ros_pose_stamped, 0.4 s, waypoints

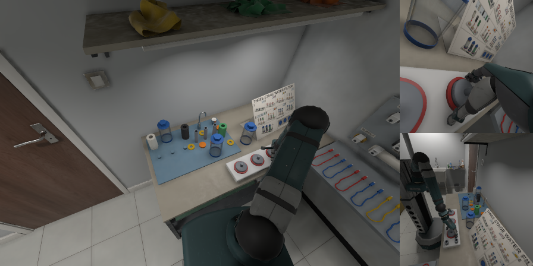R 498 -410 45, -8 -12 -99, 84 -54 0, 96, tips 15 -10 124, 24 102 125, 6 104 125. Base. Head -10 49. Camera 17 159 893, 65 -11 -75, -17 -98 0
pose: {position: {x: 0.4977, y: -0.4102, z: 0.0451}, orientation: {x: 0.875, y: 0.478, z: -0.065, w: 0.035}}
gripper: {position: 0.0960}
thumb: {thumb_x: 0.0150, thumb_y: -0.0098, thumb_z: 0.1237}
index: {index_x: 0.0237, index_y: 0.1025, index_z: 0.1254}
middle: {middle_x: 0.0062, middle_y: 0.1040, middle_z: 0.1254}
base: {forward: 0.0000, left: 0.0000, turn_left: 0.000}
head: {pan: -0.175, tilt: 0.854}

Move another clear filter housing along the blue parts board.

pose: {position: {x: 0.5224, y: -0.3269, z: 0.1573}, orientation: {x: 0.854, y: 0.517, z: -0.049, w: 0.030}}
thumb: {thumb_x: 0.0152, thumb_y: -0.0099, thumb_z: 0.1236}
index: {index_x: 0.0237, index_y: 0.1035, index_z: 0.1254}
middle: {middle_x: 0.0062, middle_y: 0.1030, middle_z: 0.1255}
